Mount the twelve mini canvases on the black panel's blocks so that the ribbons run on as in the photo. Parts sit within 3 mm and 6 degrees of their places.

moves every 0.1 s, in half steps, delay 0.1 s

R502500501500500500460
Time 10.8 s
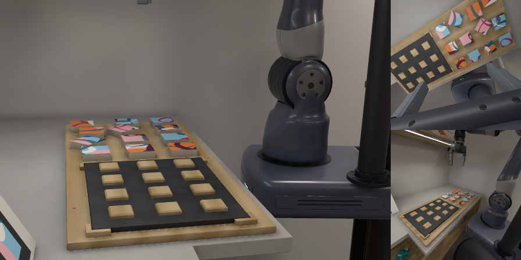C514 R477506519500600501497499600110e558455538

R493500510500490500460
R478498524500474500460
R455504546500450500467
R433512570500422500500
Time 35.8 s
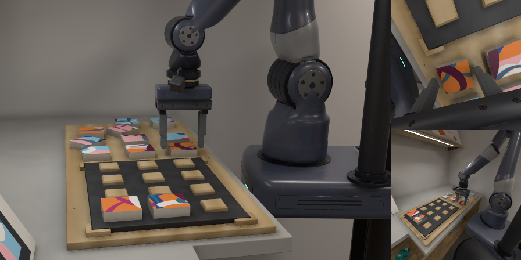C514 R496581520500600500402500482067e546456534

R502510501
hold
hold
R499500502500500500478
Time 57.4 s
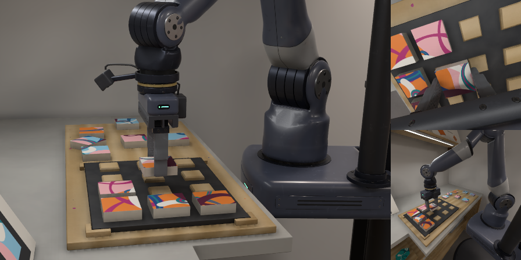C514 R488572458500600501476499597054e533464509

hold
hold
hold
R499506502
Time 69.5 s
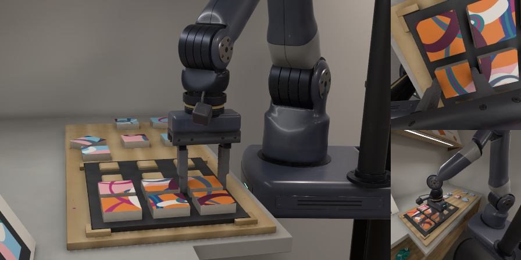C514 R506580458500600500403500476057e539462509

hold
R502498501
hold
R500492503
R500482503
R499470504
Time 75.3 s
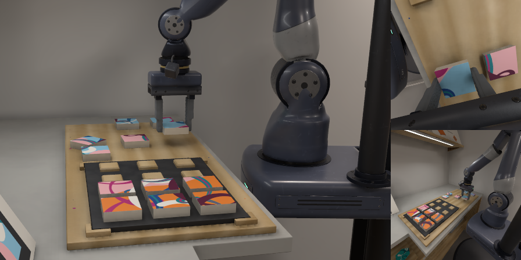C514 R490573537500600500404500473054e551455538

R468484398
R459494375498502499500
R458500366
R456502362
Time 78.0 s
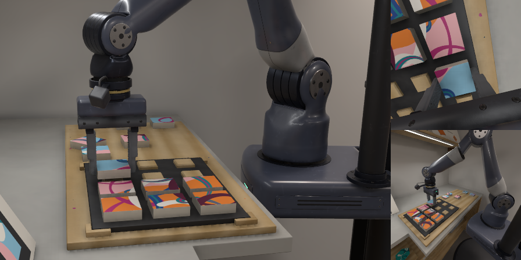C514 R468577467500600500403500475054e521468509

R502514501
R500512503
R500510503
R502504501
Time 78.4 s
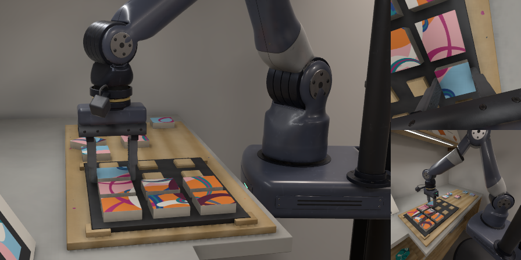C514 R468580467500600500403500475055e520469508

hold
hold
R502498501
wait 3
R500500503500500500510
R500500503500500500506
hold
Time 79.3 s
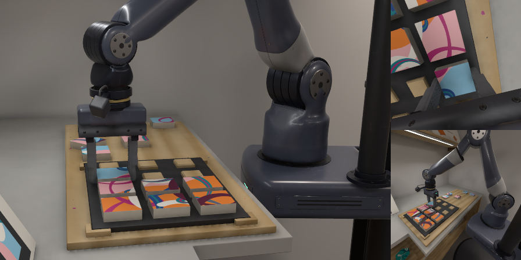C514 R468580467500600500403500475059e520469508

hold
R502494501
R502486501
R500476503
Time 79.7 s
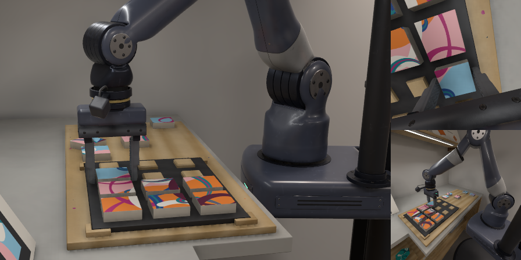C514 R468579467500600500403500475060e520469508

R499466509500502500500
R491460526500510500507
R478466558500524500500
R465476593500536500500
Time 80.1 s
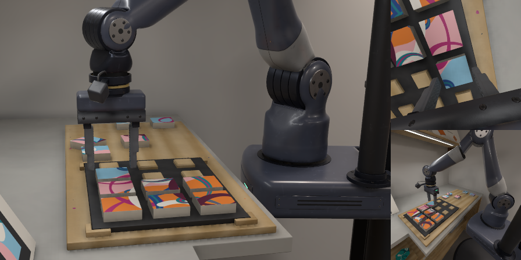C514 R467573470500600500402500478063e522467511

R459488616500544500500
R453498627500550500500
R450504631500552500500
R449508636502552501500
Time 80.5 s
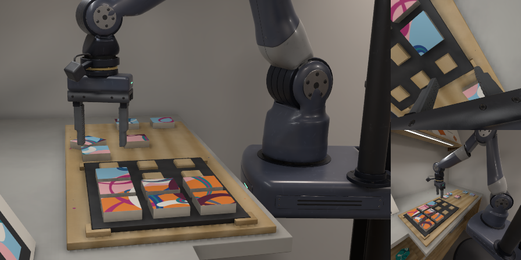C514 R457570496500600499401500515067e520465524

R453512631502550501500
R458514617502546501500
R469510581502532501500
R481508550502520501500
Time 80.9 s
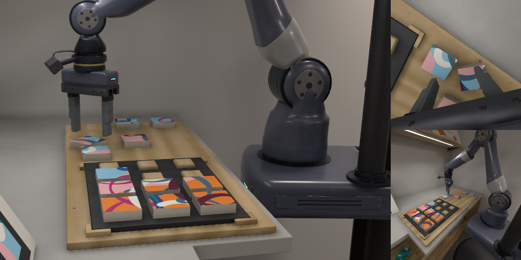C514 R448573520500600499411500546067e516466532

R494504523
R498500506
R500498500500500500500
hold
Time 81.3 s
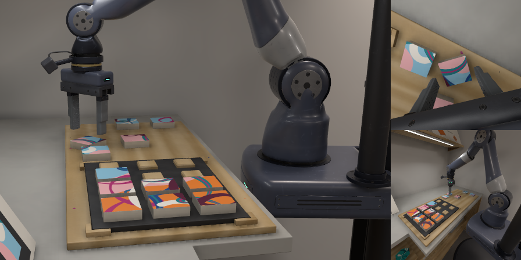C514 R445574527500600500416500554067e514467534

hold
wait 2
R501498498
hold
R501500498
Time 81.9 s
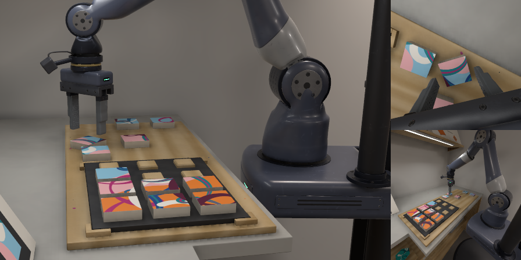C514 R445574527500600500416500554067e514467534

hold
hold
R502506501
R502512501
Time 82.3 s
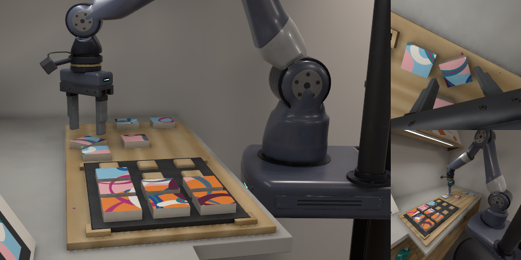C514 R445574526500600500416500554067e514467534

R502520501
R502524501
R502524501
R502520501
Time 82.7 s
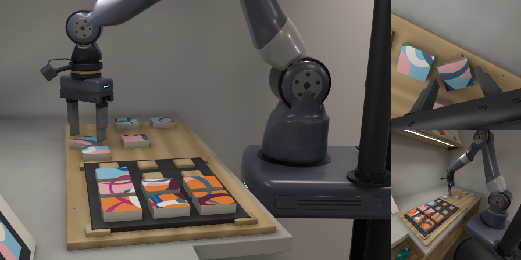C514 R445578526500600500416500554067e512468534

R502516501
R502510501
R502504501
hold
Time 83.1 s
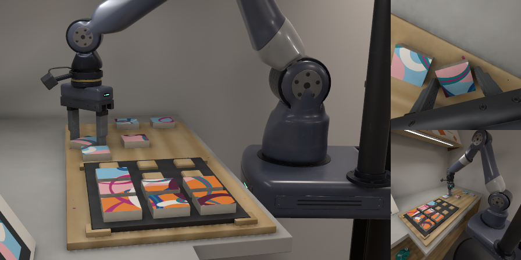C514 R445582526500600500416500554067e510470533

hold
R502498501500500500478
hold
hold
hold
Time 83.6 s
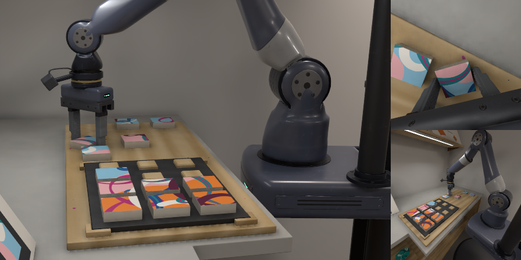C514 R445582527500600500416500554055e510470533

hold
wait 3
R502486501
R500472500
R502456497500498500500
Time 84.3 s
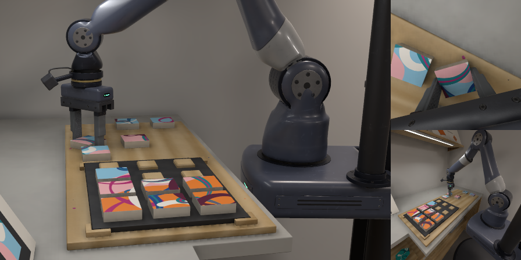C514 R445581527500600500416500554054e510469533

R510450490500496500500
R525454469500488500500
R541466446500476500500
R559482422500466500500
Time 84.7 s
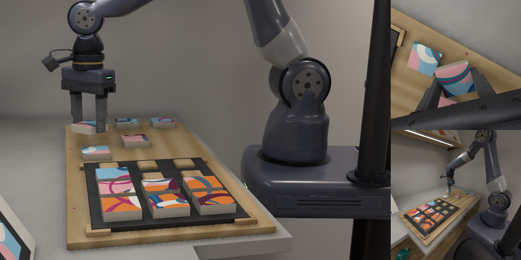C514 R449571521500600500412500548054e519464531

R569494407500460500500
R575498399498458499500
R576498397498456499500
R578502398498456499500
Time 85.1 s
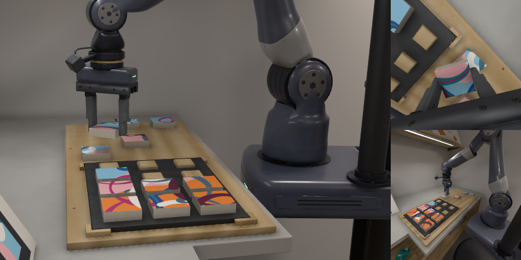C514 R462569504499600500403499523054e526462527

R576508402498456499500
R572512404498458499500
R565512409498462499500
R549512435498472499500
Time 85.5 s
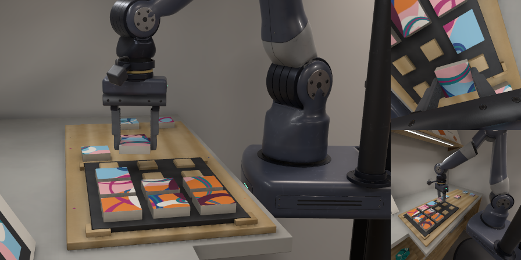C514 R479571479500600500401500487054e533461518

R531508461498482499500
R514504483
hold
hold
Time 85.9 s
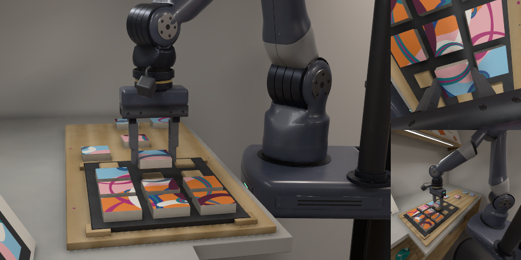C514 R485573471500600500403500476054e534461516

hold
hold
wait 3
R500508503
R500516503
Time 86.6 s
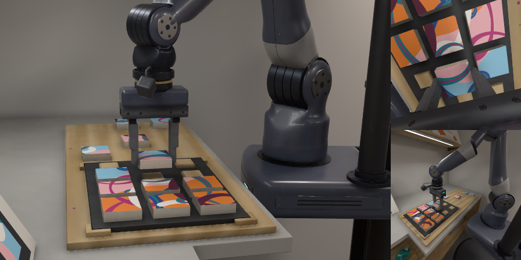C514 R485573471500600500403500476054e533462515

R500520503
R499520502
R499518502
R500516503
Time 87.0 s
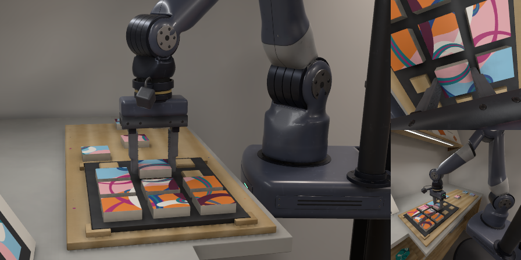C514 R485578472500600500403500476054e531463513

R502512501
R502508501
R500504503
hold
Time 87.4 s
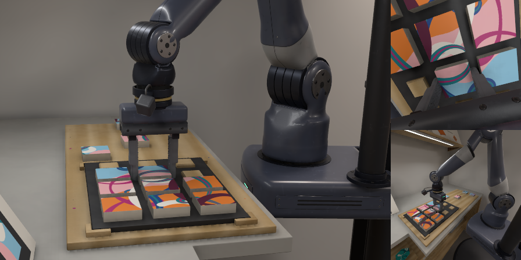C514 R485580471500600500403500476054e530463512

hold
R502498501
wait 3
R499500502500500500510
R499500502500500500506
hold
hold
